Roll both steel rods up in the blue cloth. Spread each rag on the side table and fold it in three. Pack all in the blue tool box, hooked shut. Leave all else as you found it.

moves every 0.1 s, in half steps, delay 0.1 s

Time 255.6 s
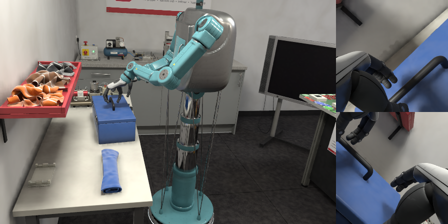C522 R431651687461591483417458464090t515495624i521599626m504599626e513602762 L427650642494600498596506527042t515482624i521425625m504425625e505598596

L500518500501500498500
L500514500
L498510499
L500508500
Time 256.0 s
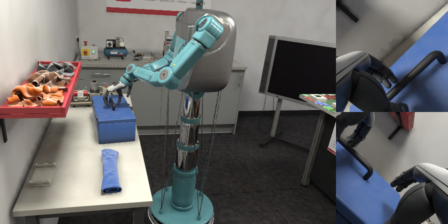C522 R431651688461591483417458464090t515495624i521599626m504599626e513602762 L427653642495600499596505527042t515482624i521425625m504425625e505599597

hold
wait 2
Lt500496500i500504500m500504500
Lt500495500i500505500m500505500
Lt500495500i500505500m500505500
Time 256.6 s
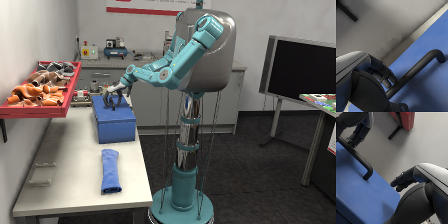C522 R431651688461591483417458464090t515495624i521599626m504599626e513602762 L427654642495600499596506527042t515482624i521425625m504425625e505599598

Lt500496500i500505500m500505500
Lt500496500i500505500m500505500
Lt500496500i500505500m500505500
Lt500496500i500505500m500505500
